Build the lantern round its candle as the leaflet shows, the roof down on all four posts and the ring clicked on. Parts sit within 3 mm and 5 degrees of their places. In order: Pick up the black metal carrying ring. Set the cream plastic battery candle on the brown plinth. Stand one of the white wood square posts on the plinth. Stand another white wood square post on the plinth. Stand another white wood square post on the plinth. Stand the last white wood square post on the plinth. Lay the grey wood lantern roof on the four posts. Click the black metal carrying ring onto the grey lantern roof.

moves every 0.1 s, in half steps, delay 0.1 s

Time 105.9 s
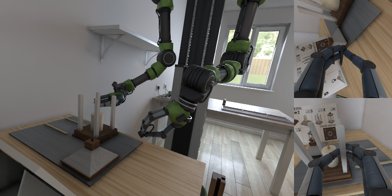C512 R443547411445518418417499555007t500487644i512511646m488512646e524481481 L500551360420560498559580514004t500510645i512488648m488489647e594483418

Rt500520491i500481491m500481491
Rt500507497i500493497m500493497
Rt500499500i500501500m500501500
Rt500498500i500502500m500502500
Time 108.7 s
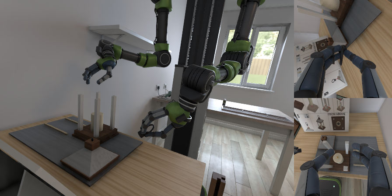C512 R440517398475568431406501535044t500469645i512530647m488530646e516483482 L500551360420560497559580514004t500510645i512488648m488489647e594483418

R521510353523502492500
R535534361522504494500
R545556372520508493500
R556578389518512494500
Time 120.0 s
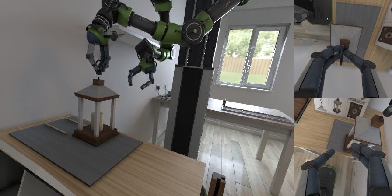C512 R486518411466572440406476525041t500471645i512529647m488529646e531467524 L447504394504600505454506411004t500510645i512488648m488489647e538457418

hold
hold
L503504499501502498500
L504510495502504496500
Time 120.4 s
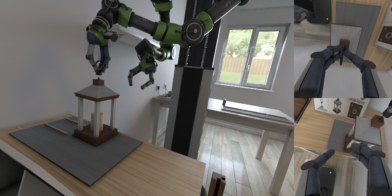C512 R486518411466572440406476525041t500471645i512529647m488529646e531467524 L447504394504600505454506411004t500510645i512488648m488489647e538458418

L504514495
L503516497
L503516499
L502514501
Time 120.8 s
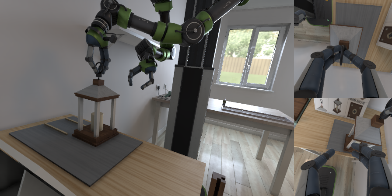C512 R486518411466572440406476525041t500471645i512529647m488529646e531467524 L447506394506600506453508412004t500510645i512488648m488489647e538457418

L504510502
hold
hold
hold
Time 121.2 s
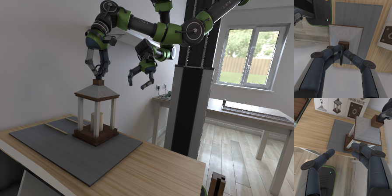C512 R486518411466572440406476525041t500471645i512529647m488529646e531467524 L447508394505600506453507412004t500510645i512488648m488489647e538457418

L502504501
L502510501
L502514501
L504518500
R502500501 L504520500
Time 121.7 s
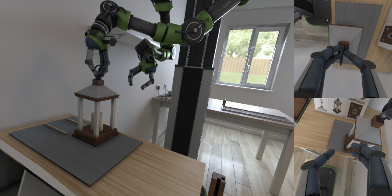C512 R486518411466572440406476525041t500471645i512529647m488529646e531466524 L447509394505600505453507412004t500510645i512488648m488489647e537457418

L506522500
hold
L506518500
L506512500
L506506500
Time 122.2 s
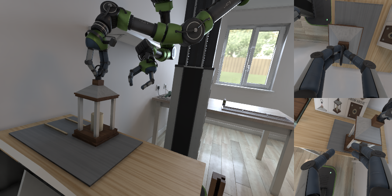C512 R486518411466572440406476525041t500471645i512529647m488529646e531466524 L446509394505600505452507412004t500510645i512488648m488489647e537457418

L506500500
L504494500
L504490502
L504488502
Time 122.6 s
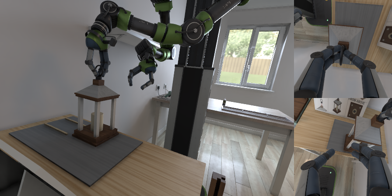C512 R486518411466572440406476525041t500471645i512529647m488529646e531467524 L447509394506600506453508412004t500510645i512488648m488489647e538457418

L504488502
hold
hold
hold
